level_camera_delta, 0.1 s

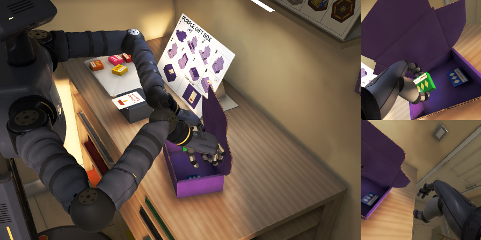R 74 924 976, 10 99 3, 97 -10 22, 39, tips 15 20 124, 24 73 125, 6 74 125, -10 40 66, -22 39 60. L 32 1053 1219, 0 100 0, -96 0 -29, 47, tips 15 -14 124, 24 -76 125, 6 -76 125, -10 -44 55, -22 -42 51. Base. Camera 1178, 0 62 79, 100 0 0

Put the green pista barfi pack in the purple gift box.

R500500500500500500499t500500500i500500500m500500500r500500500l500500500 L509517472500508499485t501482498i499509499m500509498r500500500l500500500
